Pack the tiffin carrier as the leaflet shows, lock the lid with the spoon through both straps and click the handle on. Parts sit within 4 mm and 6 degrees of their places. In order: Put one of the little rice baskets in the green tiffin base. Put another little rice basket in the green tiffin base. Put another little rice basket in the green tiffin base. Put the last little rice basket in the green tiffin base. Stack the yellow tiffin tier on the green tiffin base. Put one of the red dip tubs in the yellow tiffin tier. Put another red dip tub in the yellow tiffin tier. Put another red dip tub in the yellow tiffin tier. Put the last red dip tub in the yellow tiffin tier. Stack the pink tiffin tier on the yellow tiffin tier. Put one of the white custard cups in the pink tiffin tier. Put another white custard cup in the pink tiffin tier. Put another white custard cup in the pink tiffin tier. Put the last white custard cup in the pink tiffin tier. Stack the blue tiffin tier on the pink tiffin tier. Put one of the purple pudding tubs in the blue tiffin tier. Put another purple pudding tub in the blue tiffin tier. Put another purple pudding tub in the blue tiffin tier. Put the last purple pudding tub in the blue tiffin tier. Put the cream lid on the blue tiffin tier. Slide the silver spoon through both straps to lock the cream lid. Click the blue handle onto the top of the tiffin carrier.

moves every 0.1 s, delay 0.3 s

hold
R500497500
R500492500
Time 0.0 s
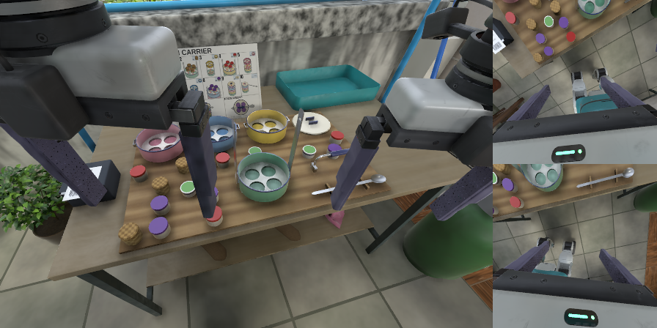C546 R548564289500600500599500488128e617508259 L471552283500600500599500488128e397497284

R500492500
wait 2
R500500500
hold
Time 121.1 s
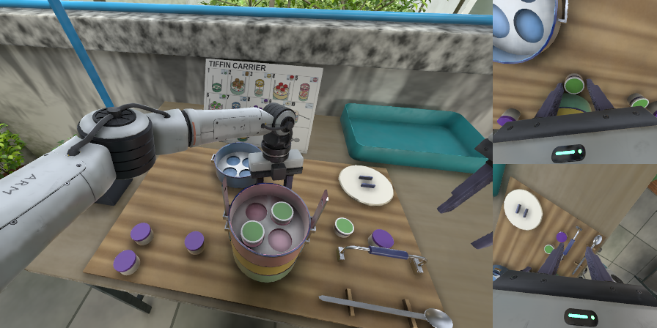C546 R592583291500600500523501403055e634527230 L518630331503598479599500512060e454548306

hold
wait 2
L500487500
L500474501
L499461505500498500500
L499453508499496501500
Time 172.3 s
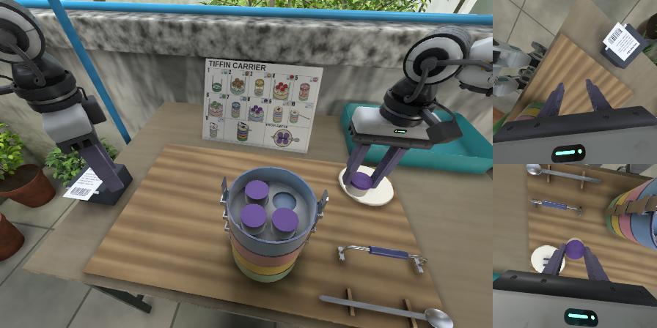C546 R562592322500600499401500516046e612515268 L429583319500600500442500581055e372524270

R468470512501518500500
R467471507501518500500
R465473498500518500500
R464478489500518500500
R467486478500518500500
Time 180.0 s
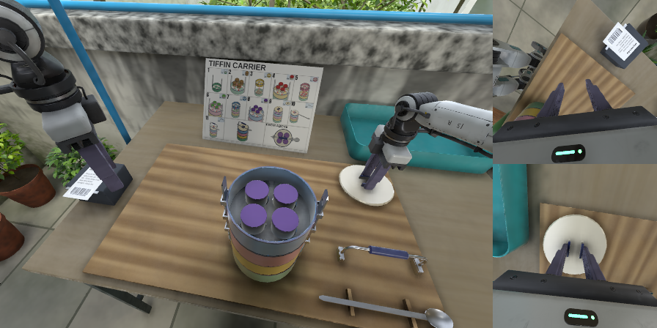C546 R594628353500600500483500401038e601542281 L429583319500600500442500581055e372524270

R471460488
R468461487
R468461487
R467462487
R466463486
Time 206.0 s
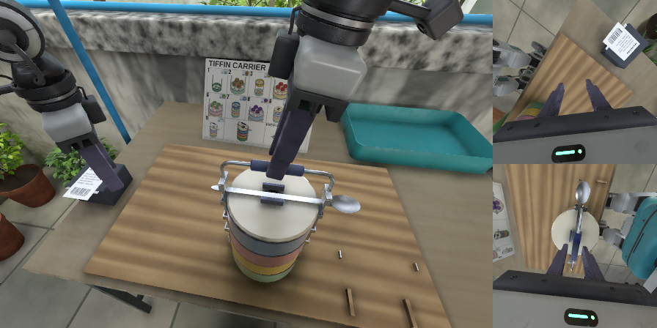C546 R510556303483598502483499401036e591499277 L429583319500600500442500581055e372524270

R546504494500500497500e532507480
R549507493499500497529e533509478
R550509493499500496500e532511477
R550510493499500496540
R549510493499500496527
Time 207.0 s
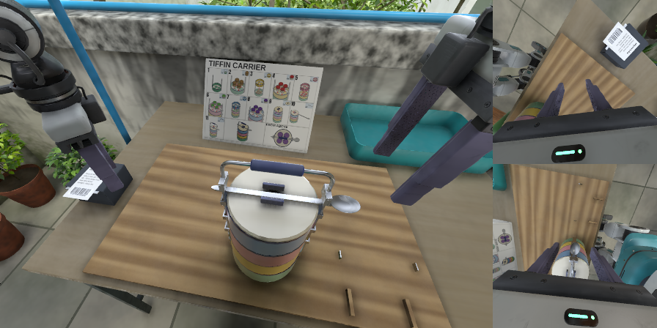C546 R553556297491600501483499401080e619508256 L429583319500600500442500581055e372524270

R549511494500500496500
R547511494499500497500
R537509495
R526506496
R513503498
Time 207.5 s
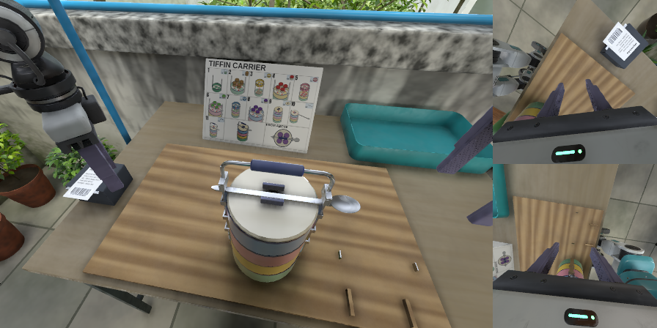C546 R577562293498600500483500401080e630518240 L429583319500600500442500581055e372524270

R504501499500500499500
hold
hold
hold
hold
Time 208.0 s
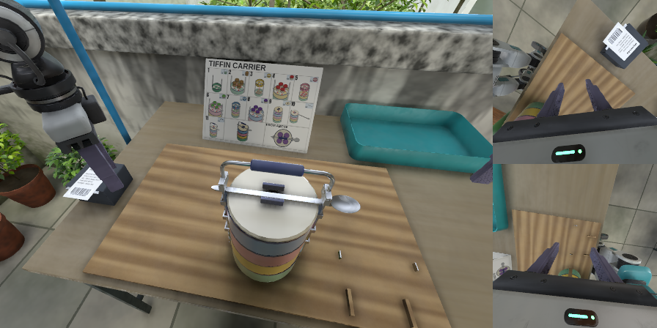C546 R592566291499600500483499401080e633523233 L429583319500600500442500581055e372524270

hold
hold
hold
hold
hold
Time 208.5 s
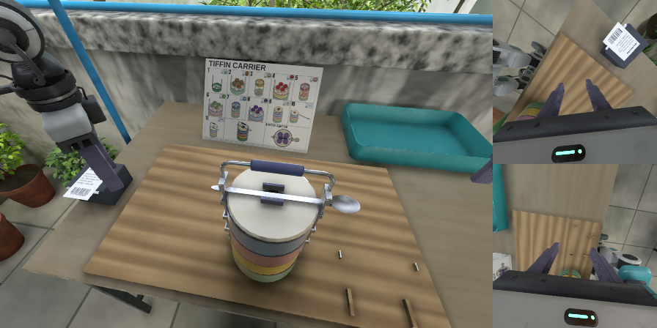C546 R592566291500600500483500401080e633523233 L429583319500600500442500581055e372524270

hold
hold
hold
hold
hold
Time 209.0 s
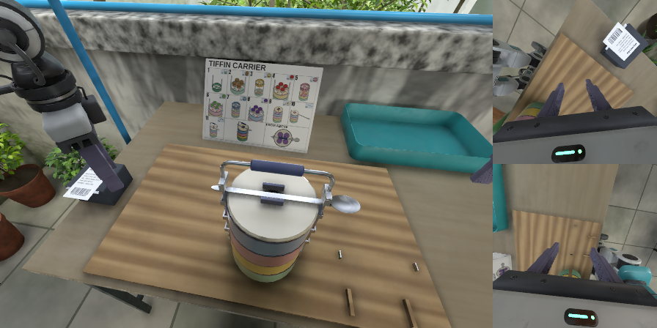C546 R592566291500600500483500401080e633523233 L429583319500600500442500581055e372524270

done
